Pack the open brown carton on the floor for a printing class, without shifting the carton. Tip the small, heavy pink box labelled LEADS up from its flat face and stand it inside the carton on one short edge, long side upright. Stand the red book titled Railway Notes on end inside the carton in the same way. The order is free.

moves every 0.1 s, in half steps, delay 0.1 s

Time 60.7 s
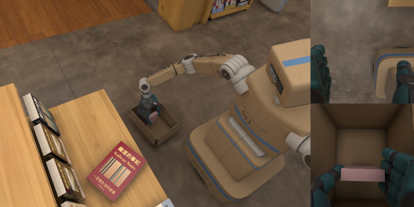C555 R532836453530589466424500434083t500445680i543554684m514554684r486554684l457554684e581732489 L629738258509600505447500585156t500597680i543407683m514407683r486407683l457407683e705658243

hold
R500496500t500515499i500492500m500492500r500492500l500492500
Rt500504500i500498500m500498500r500498500l500498500
R500496500t500499500i500501500m500501500r500501500l500501500
Rt500499500i500501500m500501500r500501500l500501500
Rt500499500i500502500m500502500r500502500l500502500
R502494500t500498500i500503500m500503500r500503500l500503500
Rt500493500i500506500m500506500r500507500l500506500
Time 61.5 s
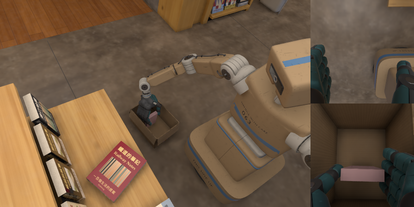C555 R532836453529589466425500434088t500443680i543556684m514556684r486556684l457556684e581732488 L629738258509600505447500585156t500597680i543407683m514407683r486407683l457407683e705659243

Rt500486500i500511500m500511500r500513500l500511500
R500496500r500511500
Rt500491500r500506500
Rt500496500
R500494500 L506494499e502518498
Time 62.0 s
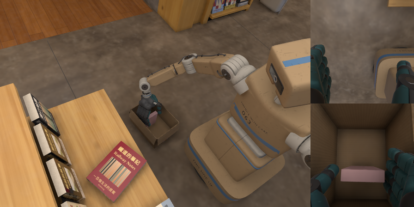C555 R532836453529589466424500434111t500431680i543567684m514567684r486567684l457567684e581732489 L629738258509600505447500585156t500597680i543407683m514407683r486407683l457407683e705659243

R498484498e497494494 L506484499e506528497
R496468498e499482492 L508466499500500502500e508548495
R496454498500500502500e501470492 L508452501e508560497
R498444500e504462498 L508444501e502550498
R502450500e502466496 L508452499e496550500
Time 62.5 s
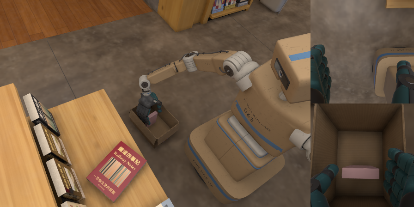C555 R531829452529589466424499434111t500430680i543567684m514567684r486567684l457567684e581727489 L629730258507600505447499585156t500597680i543407683m514407683r486407683l457407683e706663243

R502456500e501470492 L506458500500500500500e490552503
R504462500e501474488 L504462500e486552505
R502460502e501470490 L504460500e481544506
R502460502e501470488 L506462500e479538510
R504464502e499472484 L506466500e477540514
